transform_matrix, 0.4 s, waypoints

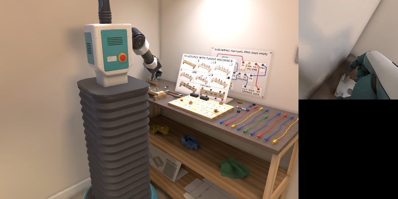R 485 -685 30, 25 9 -96, 35 -94 0, 39, tips 15 10 125, 15 84 126, 6 44 74, -10 40 66, -21 39 59. Base. Camera -1030 462 510, 76 -55 -35, -59 -81 -2
matrix: 0.903 0.351 0.248 0.485 0.340 -0.936 0.090 -0.685 0.263 0.003 -0.965 0.030; gripper: 0.039; thumb: 0.015 0.010 0.125; index: 0.015 0.084 0.126; middle: 0.006 0.044 0.074; ring: -0.010 0.040 0.066; little: -0.021 0.039 0.059
base: 0.000 0.000 0.000

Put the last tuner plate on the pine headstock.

matrix: 0.905 0.347 0.246 0.486 0.336 -0.938 0.089 -0.685 0.262 0.002 -0.965 0.017; little: -0.021 0.039 0.060
